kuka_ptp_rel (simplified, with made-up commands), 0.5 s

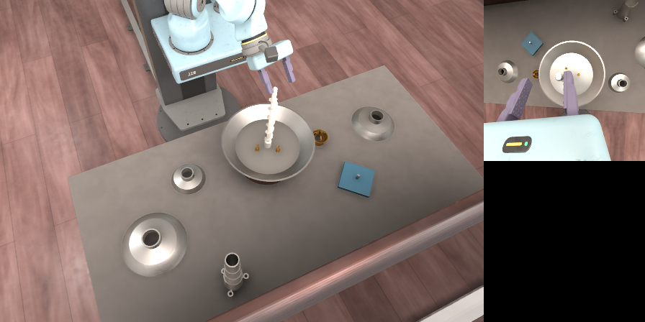R joints 45 20 60 109 -50 26 -156, 605 38 349, 65 11 -75, 17 -98 0, 54. Torso joints 449. Base. Camera 1092 -260 991, -45 21 -87, 41 91 1

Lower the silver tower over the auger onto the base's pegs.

PTP_REL {A1 4.69, A2 1.78, A3 2.58, A4 -3.03, A5 -3.24, A6 1.47, A7 0.39}
